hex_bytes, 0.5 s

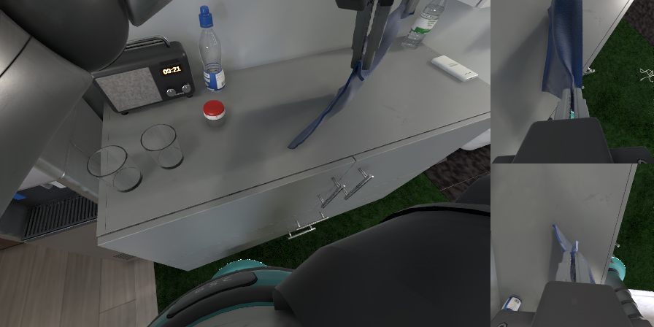R 343 168 501, 1 100 -1, 36 -1 -93, 4. L 181 169 297, 34 92 19, 84 -21 -51, 4. Camera 1300, 0 85 53, 100 0 0

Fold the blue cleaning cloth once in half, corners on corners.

903BD359C8B782088EFFF76EA175C67F37E28A2F2D
